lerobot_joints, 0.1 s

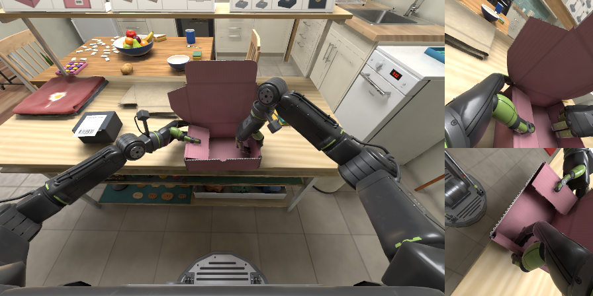R joints 63 25 -56 87 71 -98 -39, 490 -113 832, 2 -39 -92, -1 92 -39, 21, tips 15 30 122, 23 65 124, 6 67 124, -10 42 59, -21 40 54. L joints 38 49 -52 103 64 -23 80, 541 95 863, 11 -94 -31, -97 -16 17, 96, tips 17 9 123, 23 -100 126, 6 -106 125, -10 -40 66, -22 -39 60. Torso joints 337. Base. Head 0 50. Camera 99 0 1302, 64 0 -77, 0 -100 0
{"right_j1.pos": 62.5, "right_j2.pos": 24.5, "right_j3.pos": -55.5, "right_j4.pos": 86.6, "right_j5.pos": 71.1, "right_j6.pos": -97.6, "right_j7.pos": -39.4, "right_grip.pos": 22, "right_thumb_x.pos": 15.1, "right_thumb_y.pos": 30.3, "right_thumb_z.pos": 122.4, "right_index_x.pos": 23.0, "right_index_y.pos": 65.1, "right_index_z.pos": 124.0, "right_middle_x.pos": 6.2, "right_middle_y.pos": 66.8, "right_middle_z.pos": 124.1, "right_ring_x.pos": -9.7, "right_ring_y.pos": 41.6, "right_ring_z.pos": 59.4, "right_little_x.pos": -21.4, "right_little_y.pos": 40.4, "right_little_z.pos": 53.7, "left_j1.pos": 38.2, "left_j2.pos": 49.1, "left_j3.pos": -51.8, "left_j4.pos": 102.7, "left_j5.pos": 64.4, "left_j6.pos": -22.5, "left_j7.pos": 80.4, "left_grip.pos": 100, "left_thumb_x.pos": 17.1, "left_thumb_y.pos": 8.9, "left_thumb_z.pos": 122.9, "left_index_x.pos": 23.1, "left_index_y.pos": -99.7, "left_index_z.pos": 125.7, "left_middle_x.pos": 6.0, "left_middle_y.pos": -106.3, "left_middle_z.pos": 125.3, "left_ring_x.pos": -10.1, "left_ring_y.pos": -40.4, "left_ring_z.pos": 66.2, "left_little_x.pos": -21.6, "left_little_y.pos": -39.3, "left_little_z.pos": 59.8, "t1.pos": 337.4, "forward.pos": 0.0, "left.pos": 0.0, "turn_left.pos": 0.0, "pan.pos": 0.0, "tilt.pos": 50.0}

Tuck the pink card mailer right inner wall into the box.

{"right_j1.pos": 62.5, "right_j2.pos": 24.5, "right_j3.pos": -55.9, "right_j4.pos": 86.4, "right_j5.pos": 70.9, "right_j6.pos": -97.7, "right_j7.pos": -39.6, "right_grip.pos": 0, "right_thumb_x.pos": 16.1, "right_thumb_y.pos": 49.3, "right_thumb_z.pos": 116.4, "right_index_x.pos": 22.3, "right_index_y.pos": 54.9, "right_index_z.pos": 121.2, "right_middle_x.pos": 5.2, "right_middle_y.pos": 54.8, "right_middle_z.pos": 120.1, "right_ring_x.pos": -9.7, "right_ring_y.pos": 42.2, "right_ring_z.pos": 58.4, "right_little_x.pos": -21.1, "right_little_y.pos": 40.4, "right_little_z.pos": 53.6, "left_j1.pos": 38.1, "left_j2.pos": 48.9, "left_j3.pos": -52.0, "left_j4.pos": 102.3, "left_j5.pos": 64.0, "left_j6.pos": -22.1, "left_j7.pos": 80.0, "left_grip.pos": 99, "left_thumb_x.pos": 12.1, "left_thumb_y.pos": 8.0, "left_thumb_z.pos": 122.8, "left_index_x.pos": 23.1, "left_index_y.pos": -98.7, "left_index_z.pos": 125.7, "left_middle_x.pos": 6.0, "left_middle_y.pos": -106.5, "left_middle_z.pos": 125.3, "left_ring_x.pos": -10.1, "left_ring_y.pos": -40.5, "left_ring_z.pos": 66.2, "left_little_x.pos": -21.4, "left_little_y.pos": -39.4, "left_little_z.pos": 59.7, "t1.pos": 337.3, "forward.pos": 0.0, "left.pos": -0.1, "turn_left.pos": 0.0, "pan.pos": -0.1, "tilt.pos": 50.0}
